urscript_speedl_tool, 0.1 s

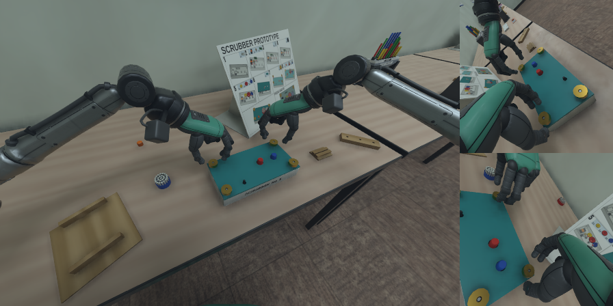R 136 298 354, 0 100 0, -89 0 45, 44, tips 15 17 125, 24 76 125, 6 76 125, -10 41 65, -22 39 59. L -45 296 270, 0 100 -1, -94 0 -35, 43, tips 15 -18 124, 24 -76 125, 6 -76 125, -10 -40 65, -22 -39 59. Base. Head 0 26. Camera 369, 0 72 69, 100 0 0

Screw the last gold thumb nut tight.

speedl(in_tool([-0.002, 0.001, 0.015, 0.00, -0.01, -0.88]), a=5) # right
rq_move(137) # right
set_thumb([0.000, 0.000, 0.000]) # right
set_index([0.000, 0.000, 0.000]) # right
set_middle([0.000, 0.000, 0.000]) # right
set_ring([0.000, 0.000, 0.000]) # right
set_little([0.000, 0.000, 0.000]) # right
speedl(in_tool([0.000, 0.000, 0.016, -0.08, -0.03, -0.88]), a=5) # left
rq_move(139) # left
set_thumb([0.000, 0.000, 0.000]) # left
set_index([0.000, 0.000, 0.000]) # left
set_middle([0.000, 0.000, 0.000]) # left
set_ring([0.000, 0.000, 0.000]) # left
set_little([0.000, 0.000, 0.000]) # left
set_base([0.000, 0.000, 0.00])
set_head([0.00, 0.00])
